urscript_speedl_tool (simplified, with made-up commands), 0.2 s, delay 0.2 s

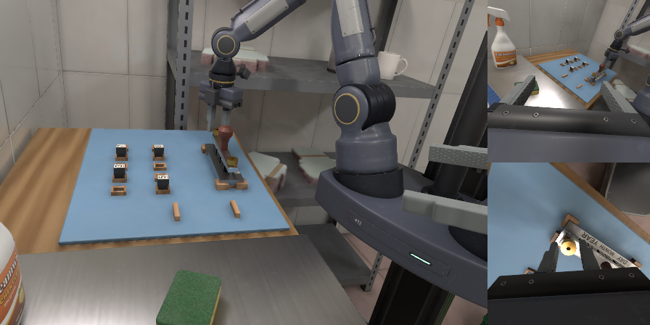R -31 335 910, 0 100 0, 81 0 -59, 34. L 222 154 348, -79 18 59, 57 -15 81, 110. Base. Camera 416, 5 42 91, 99 -12 0

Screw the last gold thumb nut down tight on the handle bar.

right: speedl(in_tool([0.001, -0.002, -0.002, 0.01, -0.03, -1.99]), a=5)
right: rq_move(175)
left: speedl(in_tool([0.000, 0.000, 0.000, 0.00, 0.00, 0.00]), a=5)
left: rq_move(0)
set_base([0.000, 0.000, 0.00])
